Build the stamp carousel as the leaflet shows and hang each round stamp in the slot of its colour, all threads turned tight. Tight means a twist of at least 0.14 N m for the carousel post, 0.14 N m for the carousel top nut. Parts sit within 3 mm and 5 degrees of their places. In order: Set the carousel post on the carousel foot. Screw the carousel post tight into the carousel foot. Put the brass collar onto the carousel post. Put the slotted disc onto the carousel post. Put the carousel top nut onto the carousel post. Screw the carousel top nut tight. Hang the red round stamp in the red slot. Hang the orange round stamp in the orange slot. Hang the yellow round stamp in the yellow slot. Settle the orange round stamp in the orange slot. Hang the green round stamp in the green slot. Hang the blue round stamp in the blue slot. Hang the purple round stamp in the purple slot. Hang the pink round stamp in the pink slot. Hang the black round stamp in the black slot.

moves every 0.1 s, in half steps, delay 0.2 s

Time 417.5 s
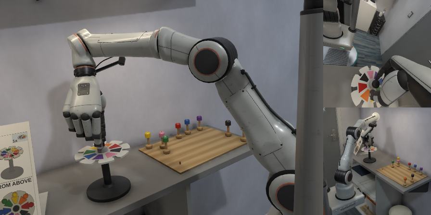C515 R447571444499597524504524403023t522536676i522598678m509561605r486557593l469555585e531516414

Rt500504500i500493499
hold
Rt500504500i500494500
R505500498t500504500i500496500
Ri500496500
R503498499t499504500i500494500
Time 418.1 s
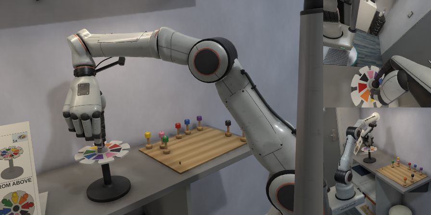C515 R447571444499597524504524403016t522540676i522592678m509561605r486557593l469555585e531515414

Rt500504500i500498500
Rt500501500
Rt500504499i501495498m500500498r500501499l501500499
Rt500507498i501491497m500499495r500500496l501501496
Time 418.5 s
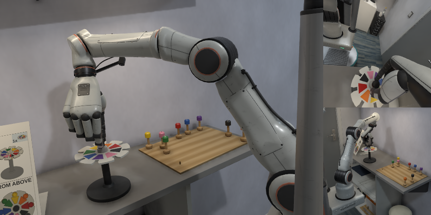C515 R447571444499597524504524403011t522543677i522589678m509562604r486557593l470555584e531515414

Rt500509497i501490497
Rt500509497i501490497m500500495r500500496l501501496
Rt500509498m500500495r500500496l501501496
Rr500500496
Rm500500496r500501496l500501497
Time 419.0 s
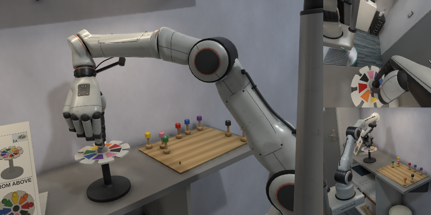C515 R447572444499597524504524403010t522544676i522588678m509561599r486557588l470557579e531515414

Rm500500496r499501496l500501497
hold
Rm500500496r499501497l500501497
hold
